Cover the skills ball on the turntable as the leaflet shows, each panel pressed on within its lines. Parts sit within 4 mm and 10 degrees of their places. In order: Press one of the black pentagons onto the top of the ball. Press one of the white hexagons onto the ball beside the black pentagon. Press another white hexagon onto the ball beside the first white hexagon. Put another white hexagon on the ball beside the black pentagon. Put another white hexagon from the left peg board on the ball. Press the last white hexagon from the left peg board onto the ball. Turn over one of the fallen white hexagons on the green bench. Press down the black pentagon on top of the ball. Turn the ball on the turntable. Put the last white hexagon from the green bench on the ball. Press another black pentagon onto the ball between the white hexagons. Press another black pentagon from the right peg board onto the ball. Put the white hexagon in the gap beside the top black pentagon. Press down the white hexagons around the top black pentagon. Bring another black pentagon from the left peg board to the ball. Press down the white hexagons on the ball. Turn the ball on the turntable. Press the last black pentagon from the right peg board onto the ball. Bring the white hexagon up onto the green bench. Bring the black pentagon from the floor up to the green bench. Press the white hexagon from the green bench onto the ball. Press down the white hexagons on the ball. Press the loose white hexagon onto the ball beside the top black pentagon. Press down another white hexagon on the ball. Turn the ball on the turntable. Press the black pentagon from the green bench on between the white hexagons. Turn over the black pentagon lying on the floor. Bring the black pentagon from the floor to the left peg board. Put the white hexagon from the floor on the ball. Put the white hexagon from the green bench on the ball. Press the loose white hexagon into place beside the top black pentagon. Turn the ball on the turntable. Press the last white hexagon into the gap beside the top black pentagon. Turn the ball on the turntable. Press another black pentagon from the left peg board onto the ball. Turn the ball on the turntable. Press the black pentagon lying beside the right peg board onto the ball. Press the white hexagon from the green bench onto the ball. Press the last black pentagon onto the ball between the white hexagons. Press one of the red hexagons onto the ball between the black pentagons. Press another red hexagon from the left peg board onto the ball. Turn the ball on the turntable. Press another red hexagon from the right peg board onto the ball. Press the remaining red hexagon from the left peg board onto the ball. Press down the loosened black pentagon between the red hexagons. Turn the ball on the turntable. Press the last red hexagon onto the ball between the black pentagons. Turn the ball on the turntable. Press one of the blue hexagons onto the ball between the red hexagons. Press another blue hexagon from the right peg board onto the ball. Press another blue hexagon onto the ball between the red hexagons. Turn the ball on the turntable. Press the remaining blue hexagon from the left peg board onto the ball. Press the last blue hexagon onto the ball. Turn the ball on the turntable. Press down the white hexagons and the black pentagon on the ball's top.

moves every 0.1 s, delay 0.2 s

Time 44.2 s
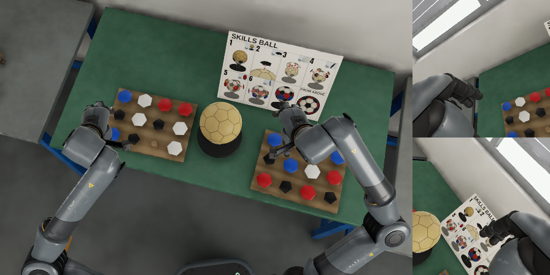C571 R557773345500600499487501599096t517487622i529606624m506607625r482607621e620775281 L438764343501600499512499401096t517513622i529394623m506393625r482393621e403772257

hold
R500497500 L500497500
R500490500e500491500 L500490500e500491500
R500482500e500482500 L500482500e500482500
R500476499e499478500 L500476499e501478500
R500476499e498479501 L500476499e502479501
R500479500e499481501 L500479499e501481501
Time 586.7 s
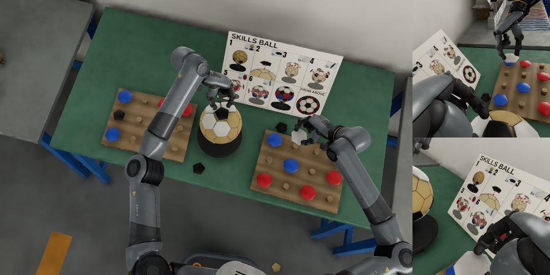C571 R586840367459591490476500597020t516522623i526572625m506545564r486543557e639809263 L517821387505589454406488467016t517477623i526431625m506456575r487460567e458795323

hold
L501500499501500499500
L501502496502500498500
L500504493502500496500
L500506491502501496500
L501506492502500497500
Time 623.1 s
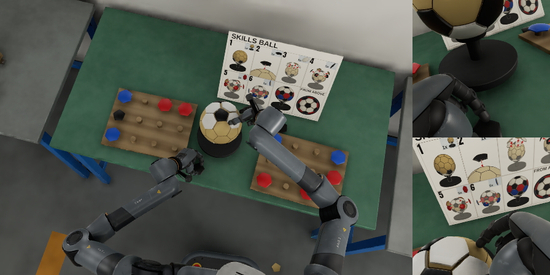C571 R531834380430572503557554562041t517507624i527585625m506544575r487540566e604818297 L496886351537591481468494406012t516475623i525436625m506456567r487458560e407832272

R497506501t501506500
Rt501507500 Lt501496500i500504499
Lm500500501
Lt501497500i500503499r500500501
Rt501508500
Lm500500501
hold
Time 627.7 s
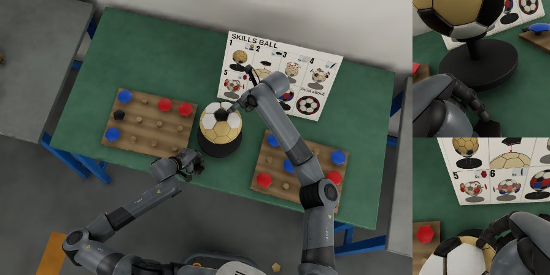C571 R528831389428562469540574554041t517508623i527585625m506544575r487540566e586803307 L496887351537591481468494406012t517475624i525436625m506456568r487458561e407832272

hold
hold
hold
R501499501
R502498502
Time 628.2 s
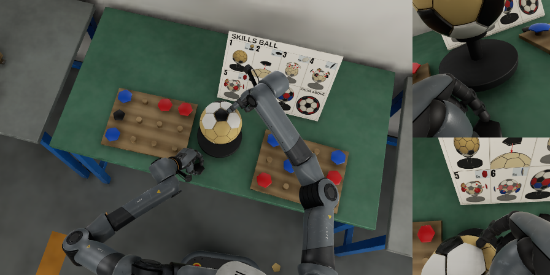C571 R527831388428562469540574554041t517508623i527585625m506544575r487540566e586803307 L496887351537591481468494406012t517475624i525436625m506456568r487458561e407832272

R501496502502500498500
R500495501504499496500
R496492497507498492500
R491490494511497489500
R489491491512497488500
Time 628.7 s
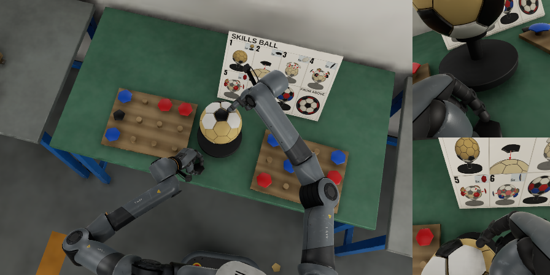C571 R528829389431566471543570557041t517508623i527585625m506544575r487540566e586802307 L496887351537591481468494406012t517475624i525436625m506456568r487458561e407832272

R489494490511498489500
R491498492508498491500
R494501495505499495500
R496502497502499498500
R498502497
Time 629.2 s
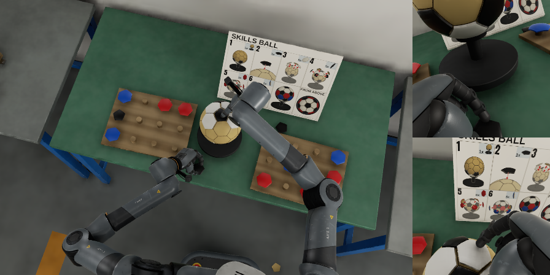C571 R523827385447583482552548571041t517507623i527585625m506544575r487540566e589802306 L496887351537591481468494406012t517475624i525436625m506456568r487458561e407832272

R498502498
R498503498i500499500
R498503497
R498504497499500500500i500498500
Ri500497500
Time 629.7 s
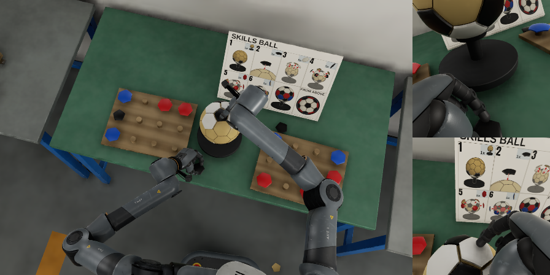C571 R522827384448584484552547572041t517507623i527587625m506544575r487540566e589803306 L496887351537591481468494406012t517475624i525436625m506456568r487458561e407832272

hold
Ri499496500
hold
Ri499495500
R498505497
R497506496i499495500
Ri499494500
hold
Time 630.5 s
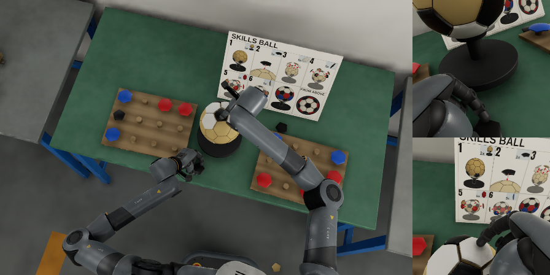C571 R522827384448584485552546572042t517507623i527587625m506544575r487540566e589804306 L496887351537591481468494406012t517475624i525436625m506456568r487458561e407832272

Ri499493500
Ri499492500
Ri499492501
R499503499
R501500501i499492501
R502497502497500501500i499492500
R503496504496500502500
R508500507493501507500
